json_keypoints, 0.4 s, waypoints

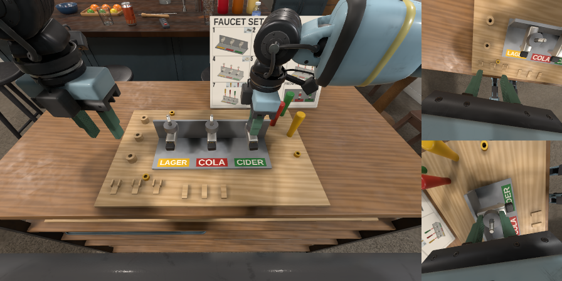R 496 -114 118, 0 0 -100, -100 6 0, 34. L 408 207 192, 0 -1 -100, -7 -100 1, 40. Base. Head 0 51. Camera 185 0 438, 63 0 -78, 0 -100 0
{"right": {"points": [496.1, -113.5, 238.3, 522.9, -115.5, 118.3, 469.5, -112.2, 118.2]}, "left": {"points": [407.2, 208.4, 312.3, 405.5, 177.5, 192.6, 409.8, 237.3, 192.1]}, "base": [0.0, 0.0, 0.000], "head": [-0.001, 0.891]}

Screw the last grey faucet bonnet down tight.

{"right": {"points": [496.5, -112.6, 238.3, 508.1, -131.2, 118.3, 484.5, -94.5, 118.3]}, "left": {"points": [407.0, 208.7, 312.6, 405.1, 177.9, 192.8, 409.4, 237.6, 192.4]}}
